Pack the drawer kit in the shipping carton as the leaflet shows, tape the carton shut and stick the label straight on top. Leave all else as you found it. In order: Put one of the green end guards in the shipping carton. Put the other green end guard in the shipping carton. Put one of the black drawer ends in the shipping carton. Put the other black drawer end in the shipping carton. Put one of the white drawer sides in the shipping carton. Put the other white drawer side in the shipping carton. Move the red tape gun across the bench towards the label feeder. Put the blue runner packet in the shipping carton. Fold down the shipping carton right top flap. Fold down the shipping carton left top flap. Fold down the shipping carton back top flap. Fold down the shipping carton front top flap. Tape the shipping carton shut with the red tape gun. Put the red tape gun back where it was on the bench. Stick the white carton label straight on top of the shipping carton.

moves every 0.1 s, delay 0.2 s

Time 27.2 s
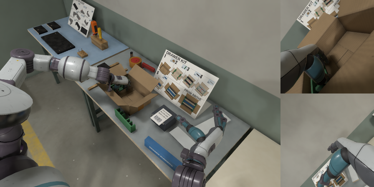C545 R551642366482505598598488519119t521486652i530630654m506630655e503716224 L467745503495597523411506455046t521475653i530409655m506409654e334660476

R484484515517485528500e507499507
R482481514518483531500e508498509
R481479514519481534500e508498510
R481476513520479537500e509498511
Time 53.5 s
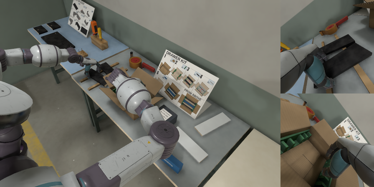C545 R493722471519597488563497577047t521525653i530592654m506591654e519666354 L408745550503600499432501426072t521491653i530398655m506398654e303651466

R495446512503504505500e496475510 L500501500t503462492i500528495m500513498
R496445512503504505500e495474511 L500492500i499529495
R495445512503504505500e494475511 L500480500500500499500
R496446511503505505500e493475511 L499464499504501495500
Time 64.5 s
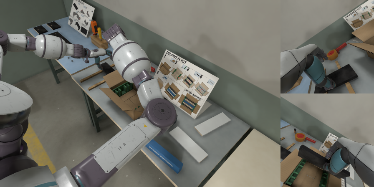C545 R486668483496600502578502563010t521542653i529572654m506573654e514645364 L435720552528594519426534441089t521497653i530388655m506387654e314628471

L495511513496499505500e514503506
L496510513496500505500e510508505
Re500501500 L494514515494500506500e511514506
L491521523492499509500e521518508
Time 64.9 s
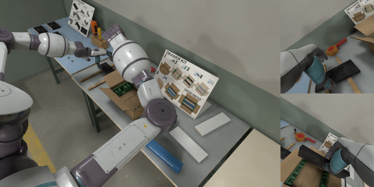C545 R486668483496600502578502563010t521542653i529572654m506573654e514645364 L434725557521597514424525440089t521497653i530388655m506387654e320627473

L489527529490499512500e533521512
L491526527491499512500e535522512
L493520520493500509500e527520508
L496509511496500505500
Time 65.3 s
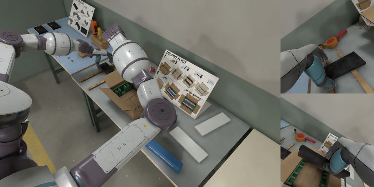C545 R486668483496600502578502563010t521542653i529572654m506573654e514645364 L430734565508600502422507437089t521497653i530388655m506387654e328634476

L498502504
L499499500
hold
hold
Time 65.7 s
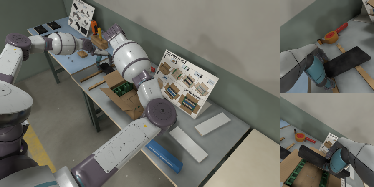C545 R486668483496600502578502563010t521542653i529572654m506573654e514645364 L429738569502600496422499437089t521497653i530388655m506387654e335639478

hold
hold
hold
hold
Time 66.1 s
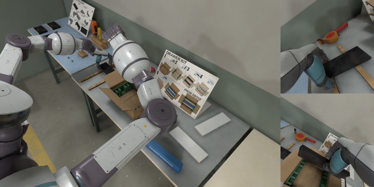C545 R486669483496600502578502563010t521542653i529572654m506573654e514645364 L429738569502600496422499437089t521497653i530388655m506387654e335639478

hold
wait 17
R501501500
R504510503499500499500
R508522506498499499500
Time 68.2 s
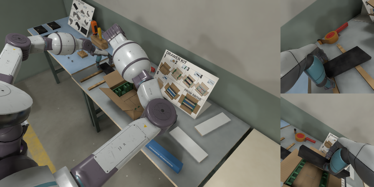C545 R486668483496600502578502563010t521542653i529572654m506573654e514645364 L429738569502600496422499437089t521497653i530388655m506387654e335639478

R512535510497499498500
R515542512497499497500e496514503
R516546513497499496500e495514504
R516546513497498496500e494515504
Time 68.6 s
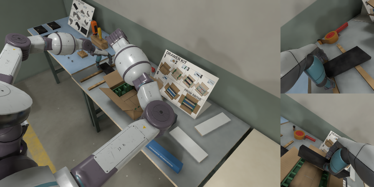C545 R489676485497600499577502564010t521542653i529572654m506573654e513649364 L428738569502600497422499437089t521497653i530388655m506387654e335639478

R515544512497498496500e492516505
R513541511497499496500e493507505
R508536507498499497500e496499504
R504530504499500498500e497499503
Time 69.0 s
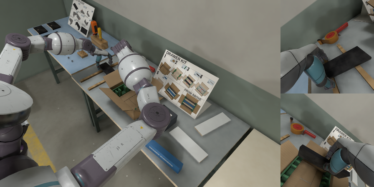C545 R497697490503600493576502565010t521542653i529572654m506573654e510655366 L429738569502600497422499437089t521497653i530388655m506387654e335639478

R500524502499500498500
R499522500
R499513500499500499500
hold
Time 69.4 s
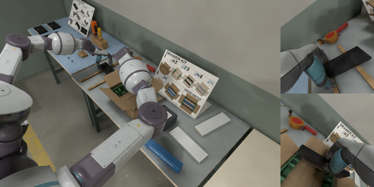C545 R498709492506599490576502565010t521542653i529572654m506573654e508655368 L429738569502600496422499437089t521497653i530388655m506387654e335639478

hold
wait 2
R500500500
R500502500
R499505499500501499500
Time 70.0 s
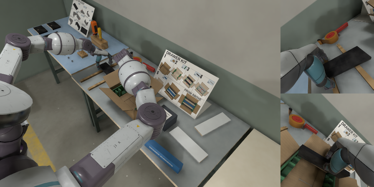C545 R498711492507599490576502565010t521542653i529572654m506573654e507657369 L429738569502600496422499437089t521497653i530388655m506387654e335639478

R498508499
R498511500
R497510502
R496506505
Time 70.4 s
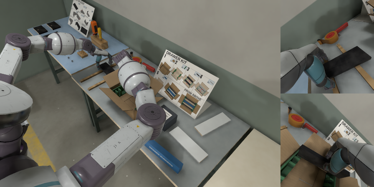C545 R498713492507599490576501565010t521542653i529572654m506573654e507658369 L429738569502600496422499437089t521497653i530388655m506387654e335639478

R496502505501500500500
hold
R500501499502500501500
R501501498502500502500
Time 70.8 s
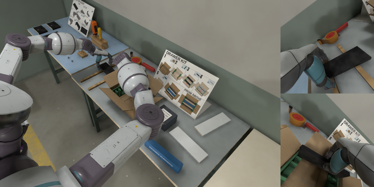C545 R497716493507599490576501565010t521542653i529572654m506573654e505660370 L429738569502600496422499437089t521497653i530388655m506387654e335639478

R501502498
R501502499501500502500
R501502499502500501500
R501502498502500501500
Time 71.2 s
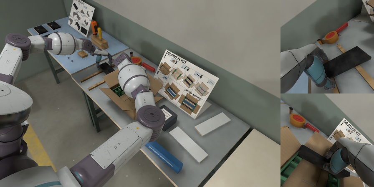C545 R497717493506600492576501565010t521542653i529572654m506573654e507661369 L429738569502600496422499437089t521497653i530388655m506387654e335639478

R501502498502500501500
R502502498502500502500
hold
R501501499501500501500
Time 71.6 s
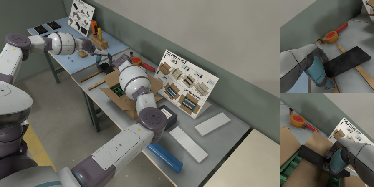C545 R497718492504600494576500565010t521542653i529572654m506573654e508663367 L429738569502600496422499437089t521497653i530388655m506387654e335639478

R501501499501500501500e504499497
R501501498502500502500e506498496
R501501498e505500496
R501500499
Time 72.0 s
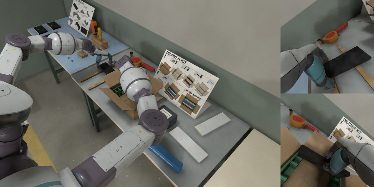C545 R498719492502600496576501565010t521542653i529572654m506573654e509664365 L429738569502600496422499437089t521497653i530388655m506387654e335639478

R501503498501500501500
R502505498
R501508498501500501500
R501509499
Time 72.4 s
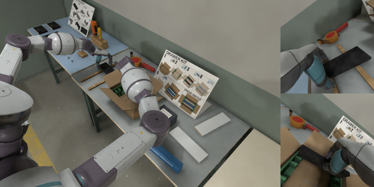C545 R498720491501600498576501565010t521542653i529572654m506573654e511664364 L429738569502600496422499437089t521497653i530388655m506387654e335639478

R501508499
hold
hold
hold
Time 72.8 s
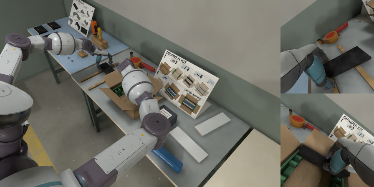C545 R498723491500600499576500565010t521542653i529572654m506572654e511666363 L429738569502600496422499437089t521497653i530388655m506387654e335639478

hold
L501501501
L502502501500501500500
L504504501500502500500e502507500
Rt500524491i501485494 L505504501500502500500e501511500
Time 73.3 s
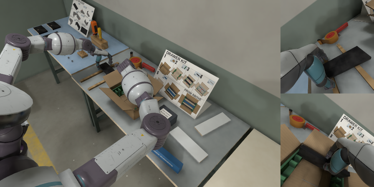C545 R498723491501600499576500565010t521542653i529572654m506572654e512666363 L428738569502600497422499437089t521497653i530388655m506387654e335640478

L504504502500502500500
L503504502500502500500
Ri499487495 L504504502500502500500
L504505501500502500500
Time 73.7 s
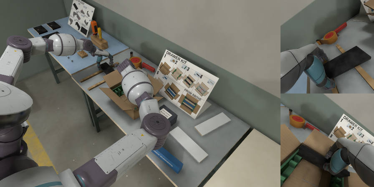C545 R498723491501600499576500565010t521542653i531572654m506573654e512666363 L430739569502600496420499439089t521497653i530388655m506387654e336643478

L503505501
L502505501
L501505501
L500506500
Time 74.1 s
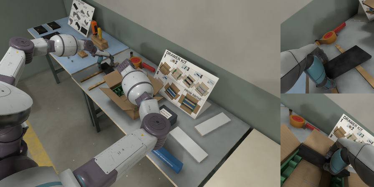C545 R498723491501600499576500565010t521542653i530572654m506573654e511666363 L431741569502600496419499441089t521497653i530388655m506387654e338645478

L500506500
L500506500
L500506501
L500506501
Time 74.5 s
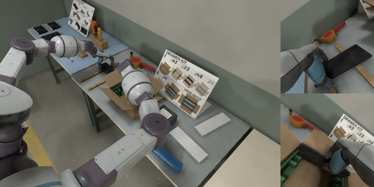C545 R498723491501600499576500565010t521542653i530572654m506573654e511666363 L431743569502600496419499441089t521497653i530388655m506387654e339646478

L500506500
L500507500
R500501501500500500500 L500501501500500500500
Rt501524491i500486495 L500501500m500500501
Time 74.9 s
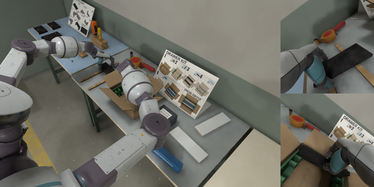C545 R498723491501600499576500565010t521542653i530572654m506573654e511666363 L432745569502600497419500441088t521497653i530388655m506388654e339647478

hold
L500501500m500500501
R500500500
hold
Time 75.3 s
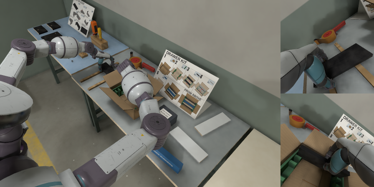C545 R498723491501600500576499565010t521542653i531572654m506573654e511666363 L432745570503600497419500441089t521497653i530388655m506388654e339647478

Rt502523492i498487495
Rt501511497i499494498m500496498 Lt500496500i500503500m500504500
Rt500499500i501500500m499500500 Lt500493500i500507500m500507500
R500499501i501500500m500501500 Lt500490500i500510500m500510500
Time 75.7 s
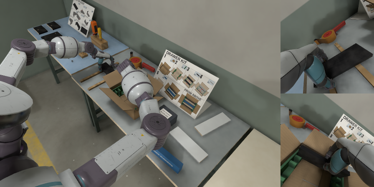C545 R498723491501600499576499565010t521542653i531572654m506573654e511666363 L432745570503600497419500441088t521497653i530388655m506388655e339647478

Ri500501500 Lt500489500i500510500m500512500
R501498500t500501500i500501500m501502500 Lt500501500i500499500m500502500
Rt500499500i500503500m500503500 Lt501488500i500507500m500501500
R499495499t500495500i500507500m500507500 Lt501473497i500516499m500505499
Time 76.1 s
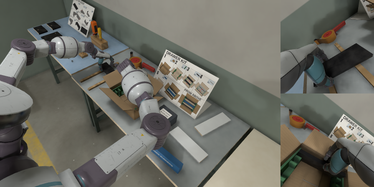C545 R498723491501600499576500565013t521540653i531573654m506573654e511666363 L432745570503600497419501441071t521488653i530397655m506397655e339647478

R497491499t500491500i499510500m500509500 Lt502463494i500523497m500510498
R496479497t500489500i499511500m500511500
R494466495t500489500i499511500m500511500 Lt503462492i500527495m500515497
R492453494e506475500 L500495499
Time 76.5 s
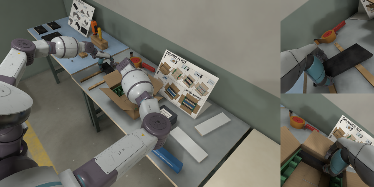C545 R498720490501600500576500565028t521534653i531582654m506582654e512665363 L432745570502600497419500441068t521485653i530397655m506397654e339647478

R489447494e505470501 L500484499i499526496
R488444493e503469502 L499469499503500496500
R487443492e501471503 L499456499507500492500
R487442492e500471503 L497447497509500488500t503463493i500525496m501513498
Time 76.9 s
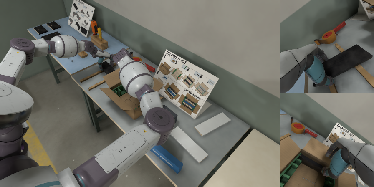C545 R494701488501600500576499565046t521525653i530590654m506591654e514657362 L432741570502600497419500441068t521486653i530398655m505398654e338646478

R486444492e499471503 L497442496510500486500t503465493i500524496
R487443493e498470503 L497440497511500484500t503466494i500523497m501512499
R487445493500499500500e497470503 L498441497512500484500t503467494i500522497
R490450494e497473502 L501445492512499484500i500521497
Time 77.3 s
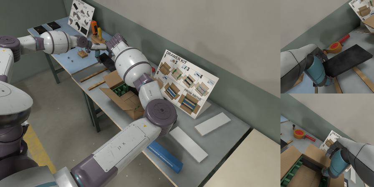C545 R489678485501600500576499565046t521525653i530591654m506591654e515646363 L431720569518598510421521443068t521486653i530398655m506398654e323640475

R492459494e496477503 L505449486513499484500t503468495m500511498
R495475496 L506464483510500487500
L505480486506500491500t502469495i499520497
R500499500 L505493489503500494500
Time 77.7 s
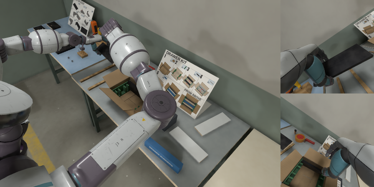C545 R485660482501600500576499565046t521525653i530591654m506591654e514635364 L433698567538588527429547448068t521486653i530398655m506398654e308638469

R501502501 L506497490502500496500
L505495490502501496500
L505494489502501496500t503468494i499521497
L504495489502500496500
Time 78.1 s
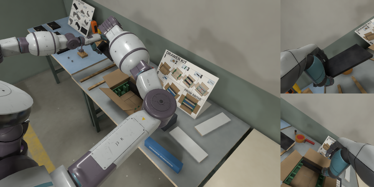C545 R485659483501600500576499565046t521525653i530591654m506591654e513633364 L435694563545584532433555450068t521486653i530398655m506398654e303638466

L505495489503500497500
L504496490503500497500t503466494
L504495491503500496500
L504496490502500496500
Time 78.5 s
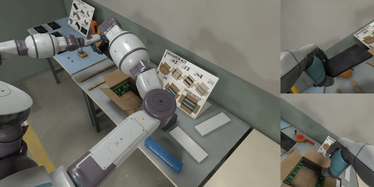C545 R485658482501600500576499565046t521525653i530591654m506591654e513633364 L436692559549580534435560453068t522486653i529399655m506398654e300642465

L504497490502500497500
L504497490502500497500
L504497491502500497500e497505498
L505498490502500497500t502467494i500521497
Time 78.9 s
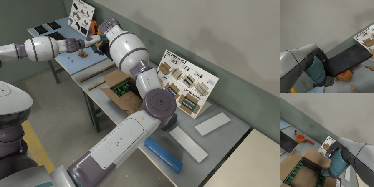C545 R485659482501600500576499565046t521525653i530591654m506591654e513633364 L438691555552577537438564454068t522486653i529398655m506398654e298647463

L505497490503500497500
L505499489502500498500
L505498490502500497500
L505497491502500497500
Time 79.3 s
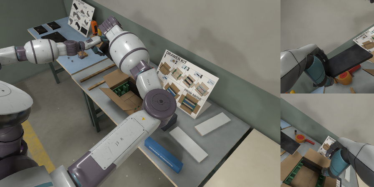C545 R485659482501600500576499565046t521525653i530591654m506591654e513633364 L440690552555573540441568456068t521486653i530399655m506398654e296650462

L505500490502500497500
L506497488503500497500e497502498
L509498480504500495500e497501498
L514496472506500492500t503468495
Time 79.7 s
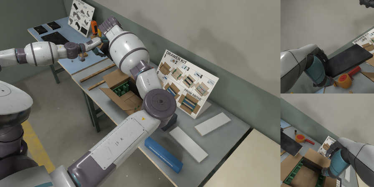C545 R485659482501600500576499565046t521525653i530591654m506591654e513633364 L442689548558570542444572458068t521486653i530399655m506398654e295652461

L517497466507500491500
L521497459509500489500
L524495452511500486500
L527496446512501484500
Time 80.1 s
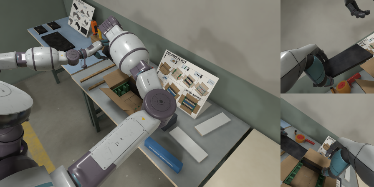C545 R485658482501600500576499565046t521525653i530591654m506591654e513633364 L447687537564560548452580464068t521487653i530399655m506398654e294654461

L528495445512500484500
L529495447512500485500
L530493448512500485500e525541504
L532491450513500484500e529546503
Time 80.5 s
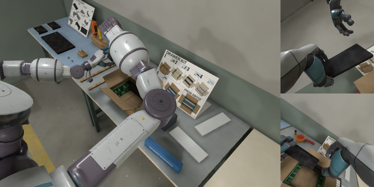C545 R485659482501600500576499565046t521525653i530591654m506591654e513633364 L457684516574537556471593478068t521487653i530399655m506398654e297662461

L534489452513500484500e536549502
L531490460511500486500e535545501
L526490469508500489500
L516493482505500494500
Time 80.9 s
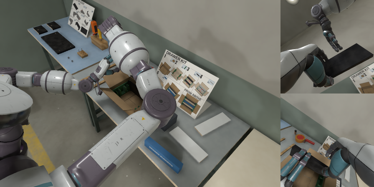C545 R485658482501600500576499565046t521525653i530591654m506591654e513633364 L469679496579510561491599495068t521487653i530399654m506398654e308680462

hold
L500499500501500499500
L499500501
hold
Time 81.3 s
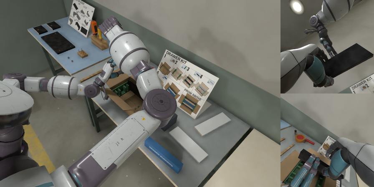C545 R485658482501600500576499565046t521525653i530591654m506591654e513633364 L474676490579501561499600501068t521487653i530399654m506398654e316689462

hold
R501511499501502501500t501502500
R502522499502503502500t501506500i500496500m500496500
R502528499t500509500i500493500m500492500
